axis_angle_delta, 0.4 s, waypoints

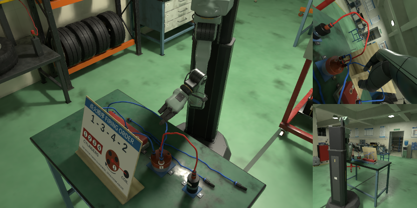R 607 -8 1024, 28 -49 -83, 95 4 30, 20, tips 20 29 149, 20 84 150, 8 52 90, -13 48 80. Base. Camera 1470 389 1920, -68 -35 -64, -45 90 -1

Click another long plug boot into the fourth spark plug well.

position: 1.5 15.9 -3.3; rotation: 1.00 -0.06 -0.06 22.8; gripper: 2.0; thumb: 0.0 0.0 0.0; index: 0.1 -0.1 0.0; middle: 0.0 0.0 -0.1; ring: 0.0 0.0 0.0
base: 0.0 0.0 0.0
